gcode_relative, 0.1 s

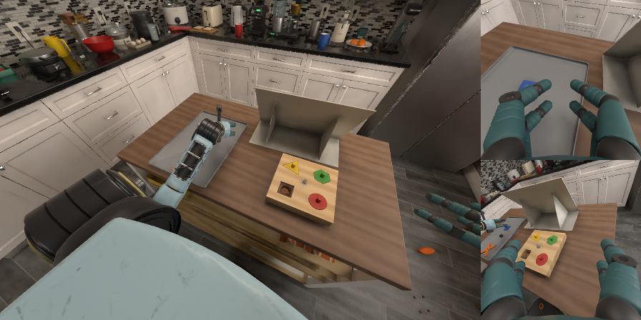R 463 -239 1113, 64 60 -47, 53 -80 -29, 112, tips 19 -66 131, 19 66 131, -19 66 131, -19 -66 131. L 541 430 958, 72 37 -59, 46 -89 1, 26, tips 19 21 131, 19 -21 131, -19 -21 131, -19 22 131. Base. Head 35 51. Camera 114 43 1433, 51 36 -78, 57 -82 0

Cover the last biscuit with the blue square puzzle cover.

T2 G91 G1 X3.4 Y22.1 Z-2.6 A-0.1 B0.4 C3.0 S26.3
